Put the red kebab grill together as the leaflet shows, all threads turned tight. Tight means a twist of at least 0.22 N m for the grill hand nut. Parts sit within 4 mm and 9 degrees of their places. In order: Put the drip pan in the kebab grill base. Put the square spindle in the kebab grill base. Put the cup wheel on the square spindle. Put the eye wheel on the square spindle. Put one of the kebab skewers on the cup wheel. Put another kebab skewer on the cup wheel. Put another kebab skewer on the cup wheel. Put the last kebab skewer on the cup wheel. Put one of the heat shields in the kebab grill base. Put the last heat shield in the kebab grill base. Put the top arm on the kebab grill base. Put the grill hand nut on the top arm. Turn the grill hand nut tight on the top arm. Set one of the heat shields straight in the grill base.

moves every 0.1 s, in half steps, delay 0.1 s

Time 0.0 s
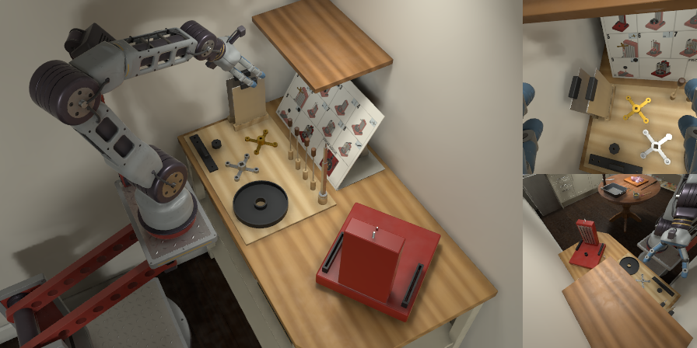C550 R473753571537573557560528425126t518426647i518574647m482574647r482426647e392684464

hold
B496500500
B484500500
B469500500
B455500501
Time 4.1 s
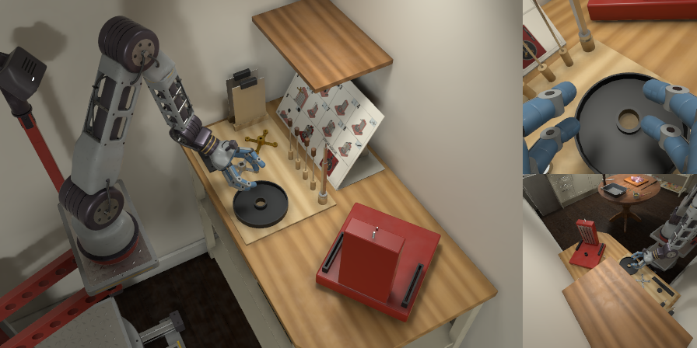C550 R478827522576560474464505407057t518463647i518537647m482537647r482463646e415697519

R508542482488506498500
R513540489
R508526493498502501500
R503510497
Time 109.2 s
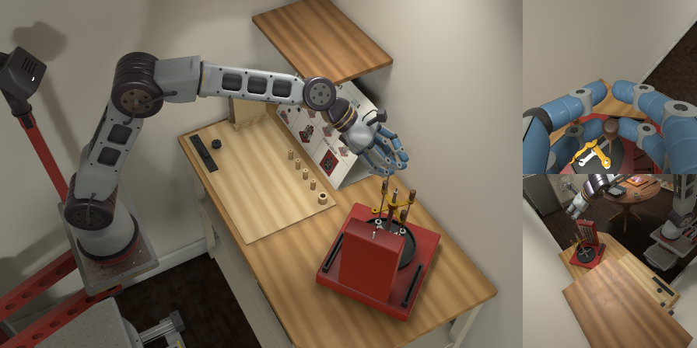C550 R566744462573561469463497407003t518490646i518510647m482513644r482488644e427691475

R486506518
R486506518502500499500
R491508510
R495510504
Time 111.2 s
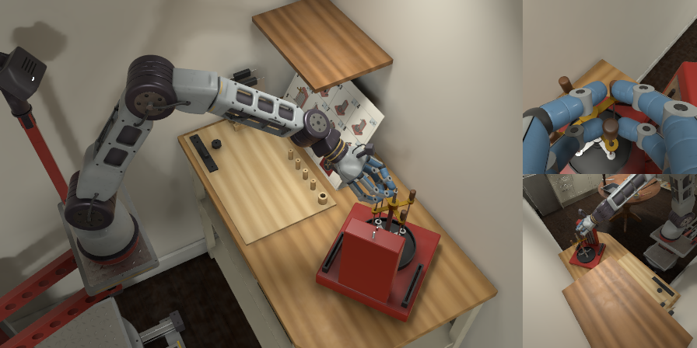C550 R564777465573561470463498407003t518490646i518510647m482513644r482488644e434695477

R500538500
R500530500
R498524501
R500516500
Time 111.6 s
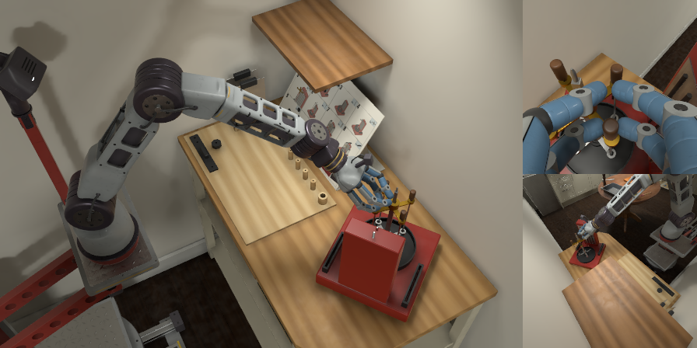C550 R563784465573561470463498407003t518490646i518510647m482513644r482488644e436697477

R500506500
hold
hold
hold
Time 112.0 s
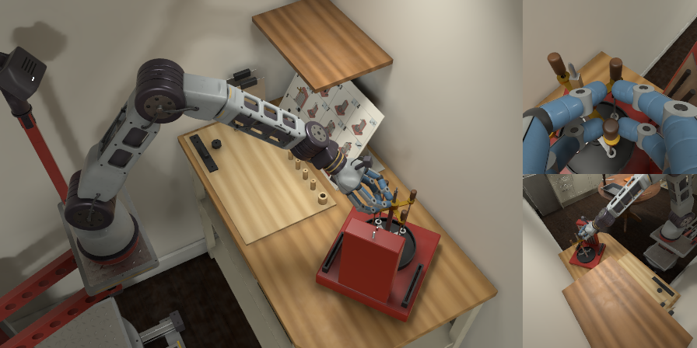C550 R563785465573561470463498407003t518490646i518510647m482513644r482488644e437697477

hold
Rm500501499r500499499
Rm500508498r500492498
hold
Rm500508498r500492498
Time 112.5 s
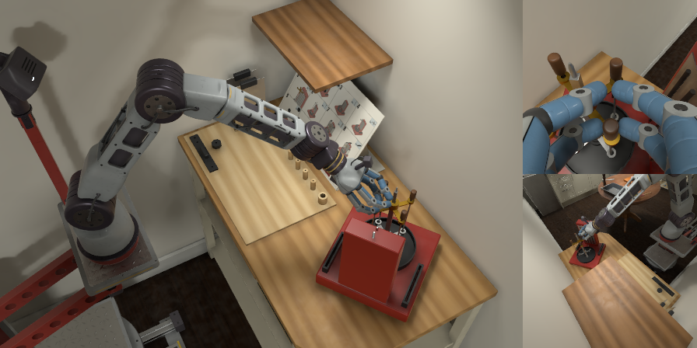C550 R563785465573561470463498407003t518490646i518510647m482517643r482484642e437697477

Rm500504502r500495502
Rm500500503r500500503
Rm500496503r500503503
Rm500498503r500502503
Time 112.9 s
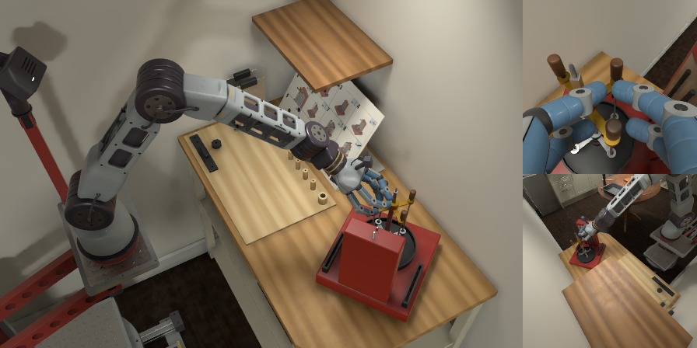C550 R563785465573561470463498407003t518490646i518510647m482522644r482479644e437697477

Rm500499502r500501502
hold
hold
R500482500t500494500i500505499m500495500r500505500
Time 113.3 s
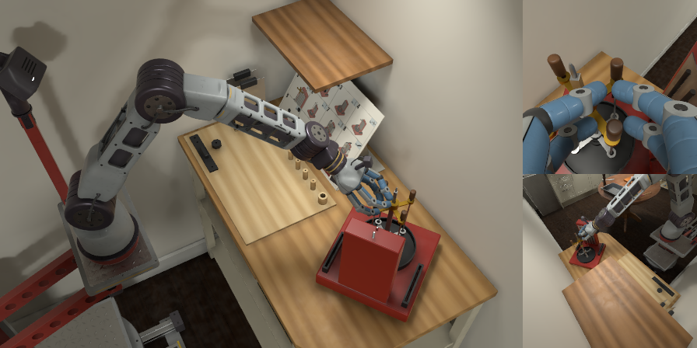C550 R563785465573561470463498407003t518490646i518510647m482520647r482480646e437697477

R498464501t500493500i500507499m500497500r500503500
R492460507t500494500i500507500
R485472517499498498500
R471484531500494496500
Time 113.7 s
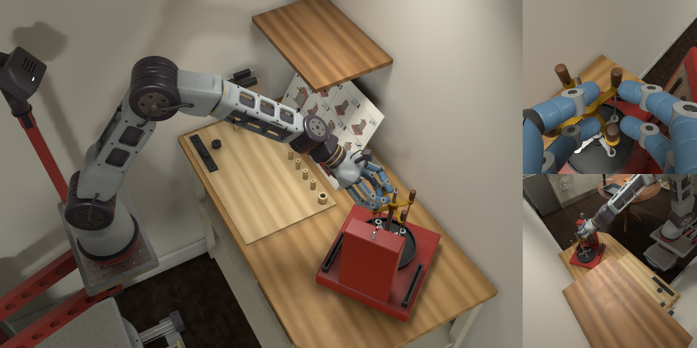C550 R562778467574560470463498407017t518483646i518516646m482517647r482483646e433694477

R456498547502492493500
R439510565501490491500
R429522575501488491500
R424526579501486491500
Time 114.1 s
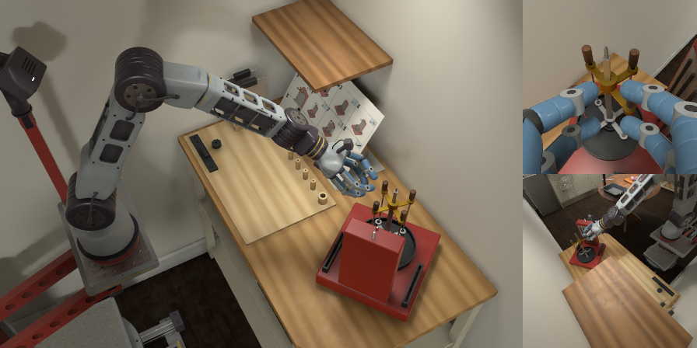C550 R552779477579556475469500405018t518483646i518517647m482517647r482483646e426691479

R424526579501486491500
R424524581501488491500
R424524581501488491500
R424524581501486491500
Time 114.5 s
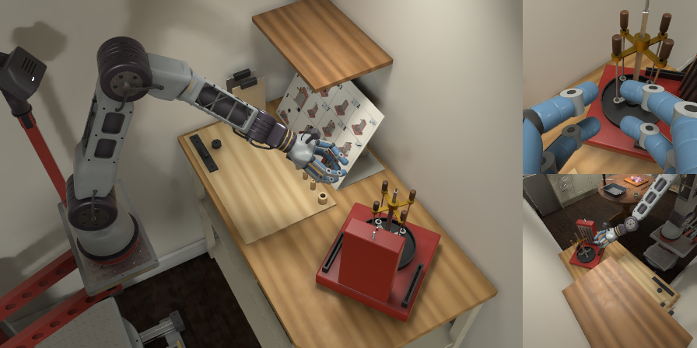C550 R534784496585550484480503402018t518483646i518517647m482517647r482483646e416686485

R424526579501486491500
R426526579501486491500
R426524580500486489500
R426524580502486488500
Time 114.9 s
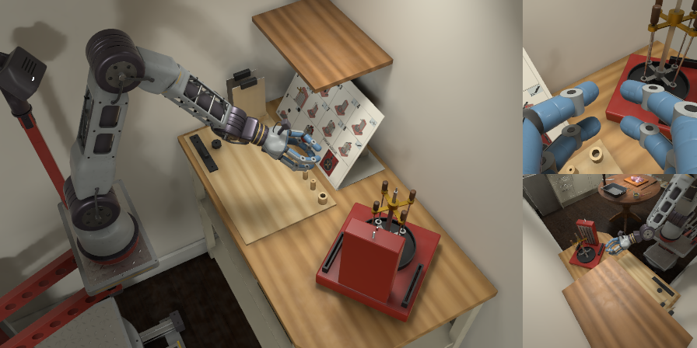C550 R520789511589545492489504401018t518483646i518517647m482517647r482483646e412686489

R424526581501488491500
R426526579501488491500
R426524580501486491500
R426524580500486489500
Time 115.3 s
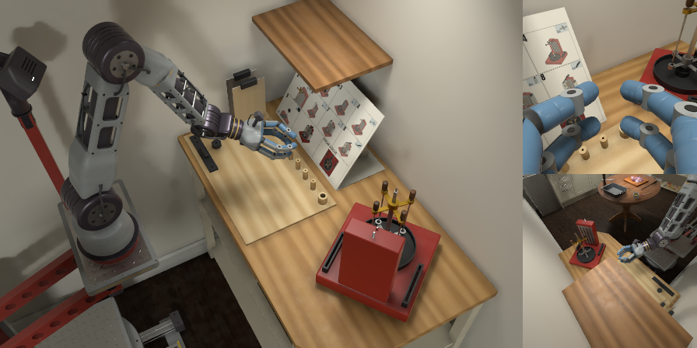C550 R504793528593538500498505400018t518483646i518517647m482517647r482483646e410687498

R424524581500486489500
R426526580501486491500
R426524580503486490500
R426524580500486489500
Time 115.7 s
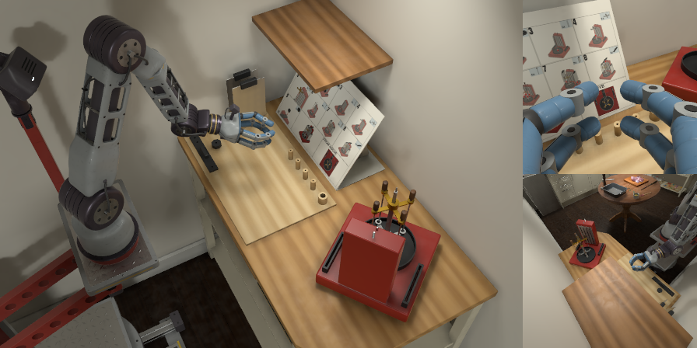C550 R489798545594531510509506401018t518483646i518517647m482517647r482483646e408690510

R426524580500486489500
R426524580501486491500
R427524582501486491500
R426524580500486489500
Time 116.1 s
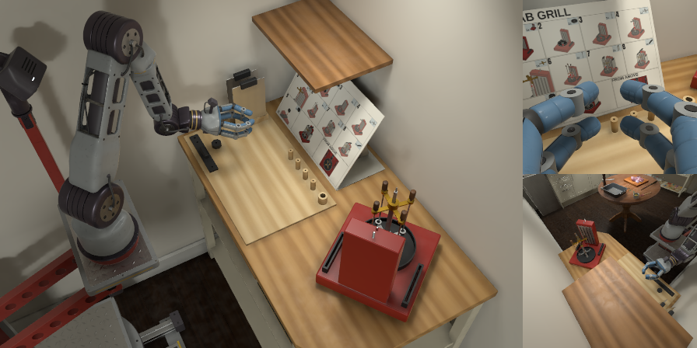C550 R471804565595523521520505402018t518483646i518517647m482517647r482483646e401697529

R426526580500486489500
R424524581503486490500
R427524582503486490500
R434524578501488491500
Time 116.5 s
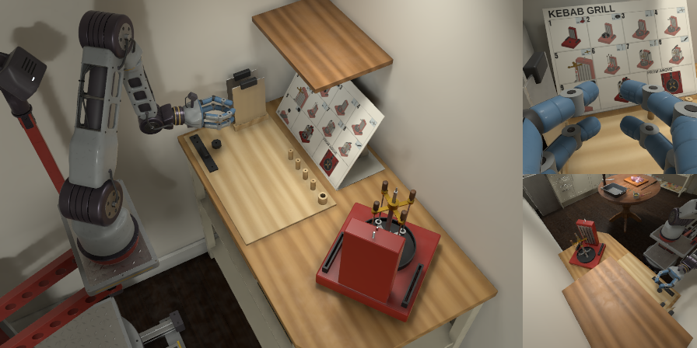C550 R455808582594516530530505405018t518483646i518517647m482517647r482483646e391706543

R446522571499490492500
R468518556500492494500
R491516542500494496500
R512514530501496497500
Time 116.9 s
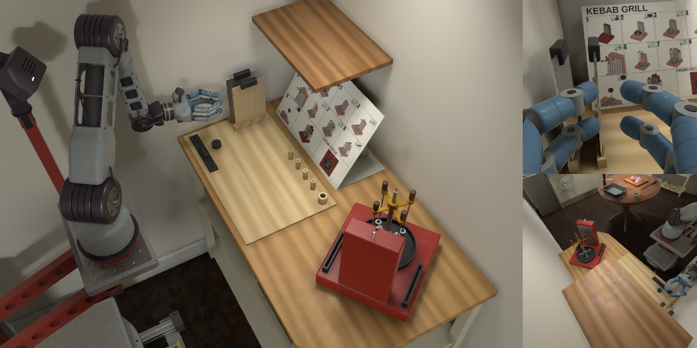C550 R447812594593511535535503406018t518483646i518517647m482517647r482483646e386713550

R520512522
R518506512500498500500
hold
hold
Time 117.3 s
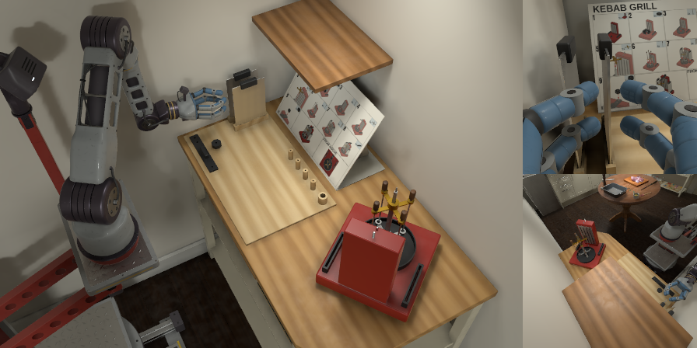C550 R450814597593511536536503407018t518483646i518517647m482517647r482483646e388715552

hold
R515506505500498500500
R530512510500496500500
R540516514
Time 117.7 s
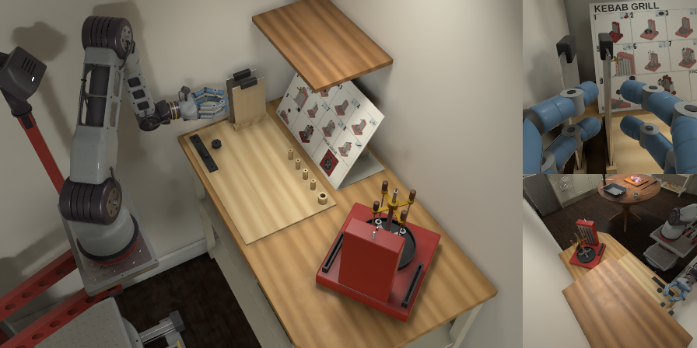C550 R452815598592511537537503407018t518483646i518517647m482517647r482483646e389715552

R539512517503498501500
R537510518
R529508514
R517504511
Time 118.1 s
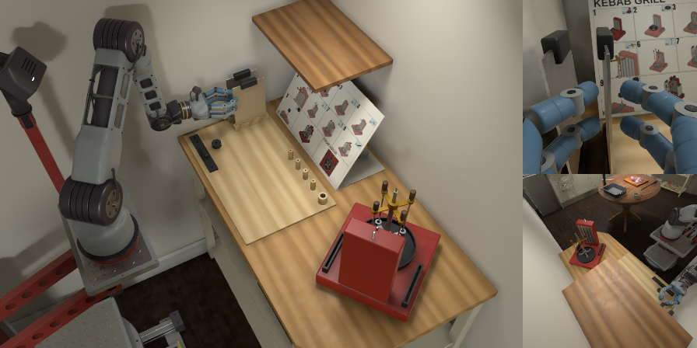C550 R460817602592511538538504408018t518483646i518517647m482517647r482483646e397719554

hold
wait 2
Rt500503500i500496500m500497500r500503500
Rt500505500i500495500m500495500r500505500
Ri500495500m500495500
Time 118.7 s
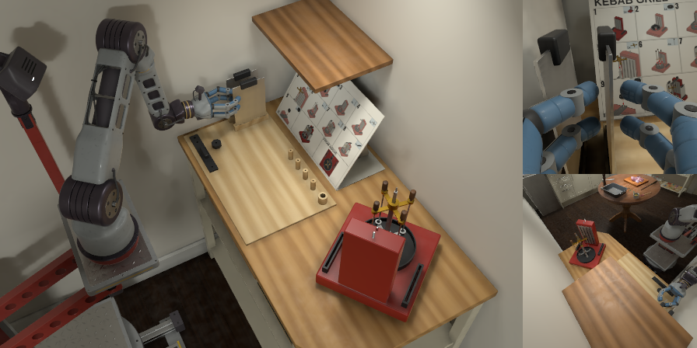C550 R461818602592511538538504408017t518484646i518517647m482517647r482483646e397719554

Rt500505500i500495500m500495500r500505500
Rt500505500i500495500m500495500r500505500
Rt500505500i500495500m500495500r500505500
Rt500505500i500494500m500495500r500505500
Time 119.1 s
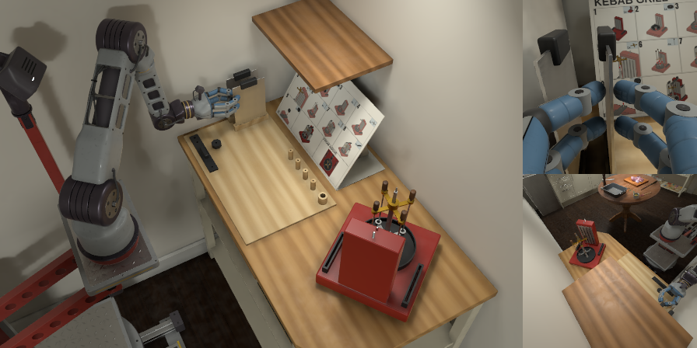C550 R461818602592511538538504408002t518491647i518510647m482510647r482490647e397719554

Rt500499500m500499500r500505500
Rt500512494i500482491m500483491r500516492
Rt500523486i500467478m500467478r500531479
Rt500532478i500458465m500458466r500541466
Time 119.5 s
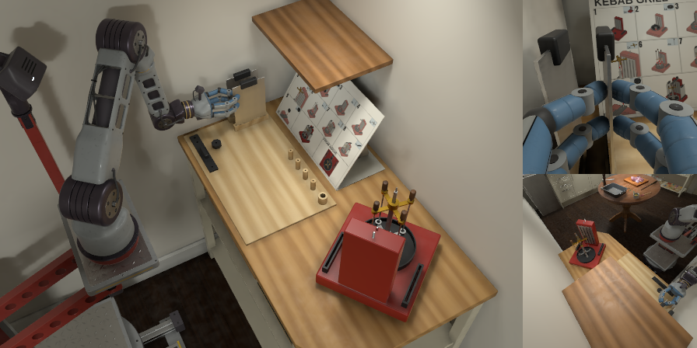C550 R461818602592511538538504408000t518494646i518506646m482507646r482494646e397719554

Rt500530479i500459467m500459468r500540468
Rr500539469
Rt500529480
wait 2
R500480500
R500456500
R501436497
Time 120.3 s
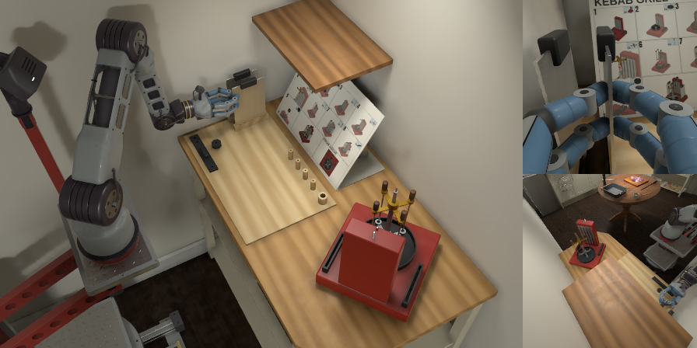C550 R461815602592511538538504408000t518494645i518506646m482507645r482495645e397716551

R502434495500498500500
R510446487499494498500
R518462480501490497500
R531476464502484495500
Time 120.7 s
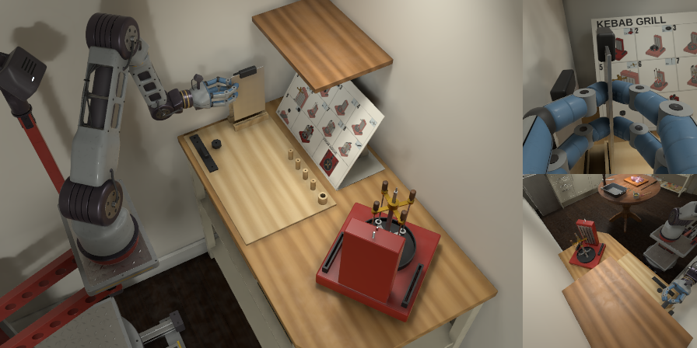C550 R462804601591511540540504408000t518494645i518506646m482507645r482495645e396708544

R544482448502480495500
R553488428502476495500
R556488413502474495500
R557488405502474493500
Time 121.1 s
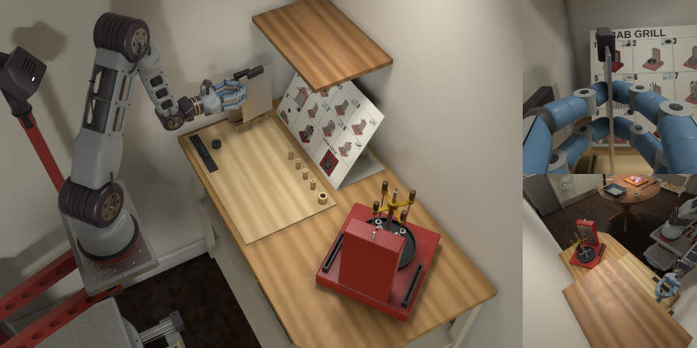C550 R472800589584507554554503416000t518494645i518506646m482507645r482495645e410703531

R556488403502476495500
R554486402502478495500
R552484402502478495500
R550486403502478495500
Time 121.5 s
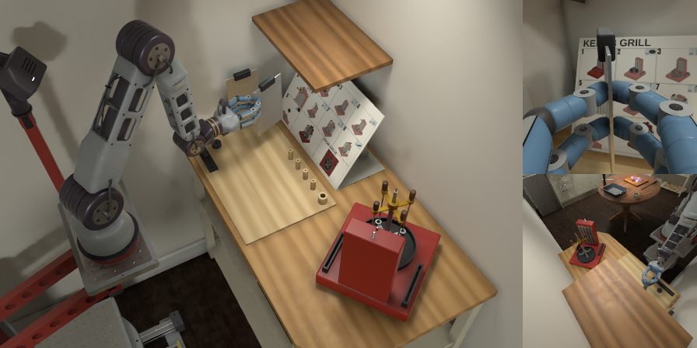C550 R482797572575504566566502425000t518494645i518506646m482507645r482495645e423701518

R552486402502478495500
R551486400502480495500
R551486400502480495500
R547486402501482497500t500529481i500459466m500460470r500538470
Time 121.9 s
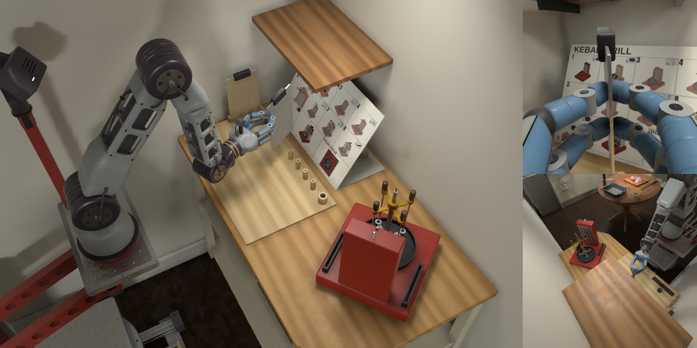C550 R493794551564501576576501436000t518494645i518506646m482507645r482495645e436700496

R547488400501484497500
R544488399501488497500
R544492399501490497500
R538492399
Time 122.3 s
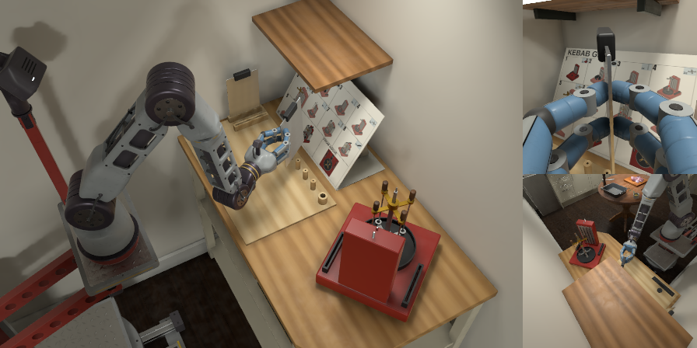C550 R503792530555500583583500445000t518494645i518506646m482507645r482495645e441701476

R536494396502496499500
R532494395502500499500
R529498394500504500500
R523500394500508500500
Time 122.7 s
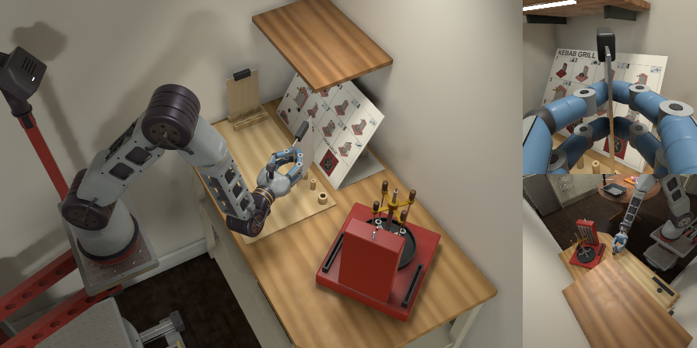C550 R510791508553499585585499447000t518494645i518506646m482507645r482495645e443703461

R522502392501508502500
R523504394501506502500
R525504394500506500500
R525508394500502500500
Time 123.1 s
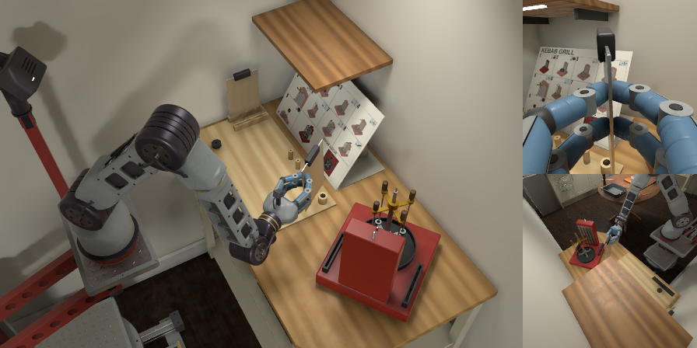C550 R515791486557500583583500443000t518494645i518506646m482507645r482495645e442705448

R525510394500498500500
R527514393501494497500
R526516397501492497500
R525516415501492497500
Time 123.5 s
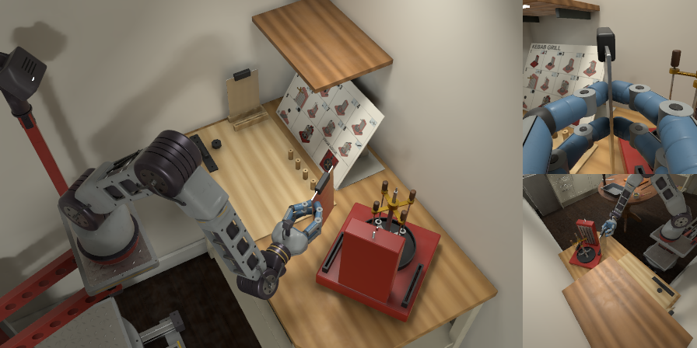C550 R521794461555500584584500445000t518494645i518506646m482507645r482495645e444714431

R519512439499494498500
R518514465500496500500
R518514486502496499500
R519514505
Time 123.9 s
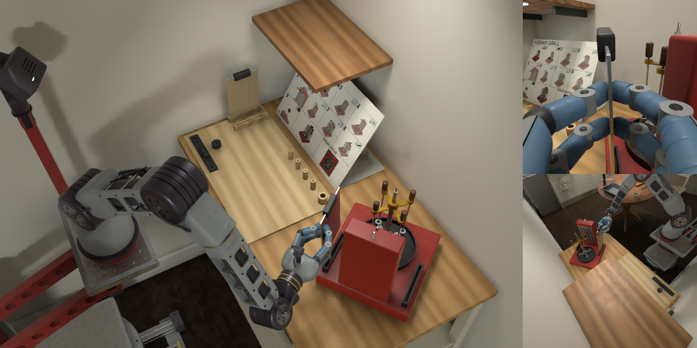C550 R525797450551500586586499449000t518494645i518506646m482507645r482495645e446719426

R517514517
R510510515
hold
hold
